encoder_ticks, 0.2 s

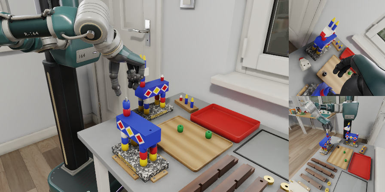R joints 112 62 -104 97 132 -72 -55, 492 -185 219, -2 2 -100, 6 100 2, 43, tips 15 18 124, 24 76 125, 6 76 125, -9 40 63, -21 39 59. Torso joints 565. Camera 876 -627 457, -53 74 -41, 82 58 -1
3324,2749,861,3154,3550,1233,1417,43,15,18,124,24,76,125,6,76,125,-9,40,63,-21,39,59,565

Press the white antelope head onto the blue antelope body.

3348,2775,822,3273,3494,1334,1544,46,15,17,124,24,76,125,6,77,125,-10,40,64,-21,39,59,565
